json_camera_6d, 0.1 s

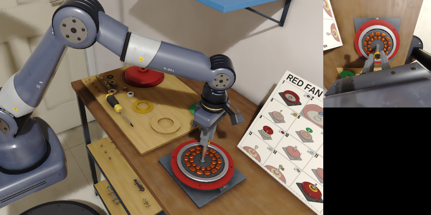R 130 91 818, -3 78 62, -63 47 -62, 21. Base. Camera 715, 3 -78 -62
{"arm": {"position": [0.130, 0.091, 0.818], "rotation": [0.778, 0.412, -0.474, -0.627, 0.469, -0.622], "gripper": 0.021}, "base": [0.000, 0.000, 0.000]}

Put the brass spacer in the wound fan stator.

{"arm": {"position": [0.130, 0.095, 0.820], "rotation": [0.778, 0.411, -0.475, -0.627, 0.469, -0.622], "gripper": 0.016}, "base": [0.000, 0.000, 0.000]}
